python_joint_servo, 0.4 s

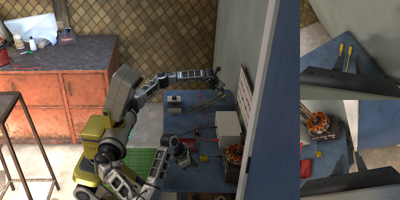R joints 85 45 -50 118 -105 103 49, 460 -167 970, 56 15 -82, 25 -97 0, 31. L joints 99 68 -94 57 -115 67 45, 537 663 858, 37 48 -79, 79 -62 0, 31. Torso joints 227. Base. Camera 521 -1236 2090, -19 80 -57, 98 21 -4
right.servo_j([1.491, 0.793, -0.870, 2.060, -1.832, 1.798, 0.852])
right.gripper.move(0.031)
left.servo_j([1.721, 1.181, -1.649, 0.997, -2.009, 1.170, 0.794])
left.gripper.move(0.031)
torso.move(0.227)
base.move(0.000, 0.000, 0.000)

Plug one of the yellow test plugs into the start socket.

left.servo_j([1.665, 1.166, -1.657, 0.964, -2.009, 1.106, 0.818])
